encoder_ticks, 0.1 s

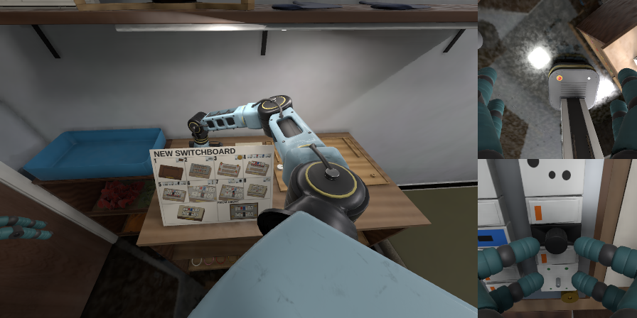R joints 84 57 -106 72 -85 65 68, 543 -393 62, 7 5 -100, -60 80 0, 26, tips 18 -21 109, 19 21 109, -19 21 109, -19 -21 109. L joints 117 30 -114 85 -66 84 -42, 522 142 271, 0 0 -100, 0 -100 0, 112, tips 19 66 131, 19 -66 131, -19 -66 131, -19 66 131. Torso joints 703. Base. Head -54 46. Camera 101 -67 624, 40 -57 -72, -81 -58 0
3009,2693,846,2867,1084,2790,2816,26,18,-21,109,19,21,109,-19,21,109,-19,-21,109,3383,2391,752,3011,1299,2999,1572,112,19,66,131,19,-66,131,-19,-66,131,-19,66,131,703,0,0,2048,1429,2569

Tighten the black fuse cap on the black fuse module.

2995,2697,867,2869,1103,2820,2375,26,19,-22,109,19,21,109,-19,21,109,-19,-20,108,3383,2391,752,3011,1300,2999,1572,112,19,66,131,19,-66,131,-19,-66,131,-19,66,131,703,0,0,2048,1431,2569
